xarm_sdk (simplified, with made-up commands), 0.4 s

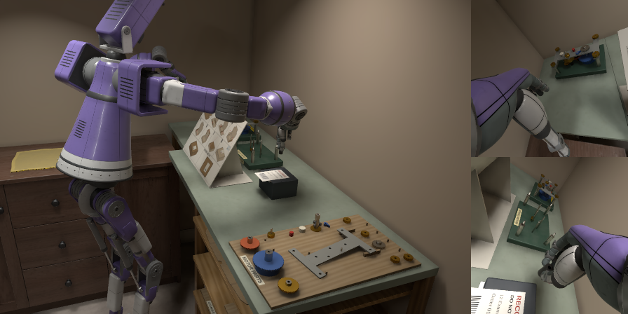R 443 -473 164, 3 3 -100, 76 65 4, 7, tips 15 36 124, 24 59 125, 6 57 125, -10 43 55. L 496 175 245, 0 0 -100, -100 0 0, 96, tips 15 12 123, 21 -106 124, 4 -106 125, -13 -107 122. Base. Camera -791 -1219 725, 72 57 -39, 63 -77 4
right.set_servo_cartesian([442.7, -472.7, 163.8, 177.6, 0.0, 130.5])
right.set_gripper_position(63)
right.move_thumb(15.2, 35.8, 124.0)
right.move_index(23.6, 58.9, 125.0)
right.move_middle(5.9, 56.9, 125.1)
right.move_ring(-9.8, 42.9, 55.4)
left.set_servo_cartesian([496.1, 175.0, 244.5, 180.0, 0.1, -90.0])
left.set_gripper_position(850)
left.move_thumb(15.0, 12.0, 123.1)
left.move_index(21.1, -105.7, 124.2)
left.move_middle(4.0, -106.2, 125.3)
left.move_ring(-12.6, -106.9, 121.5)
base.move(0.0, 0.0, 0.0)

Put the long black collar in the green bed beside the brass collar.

right.set_servo_cartesian([454.8, -464.4, 153.3, 177.7, 0.0, 132.3])
right.set_gripper_position(0)
right.move_thumb(15.0, 45.8, 121.0)
right.move_index(22.6, 53.8, 123.4)
right.move_middle(5.9, 52.6, 123.0)
right.move_ring(-9.8, 43.0, 55.4)
left.set_servo_cartesian([495.6, 174.9, 244.6, 180.0, 0.0, -90.0])
base.move(0.0, -0.1, 0.0)
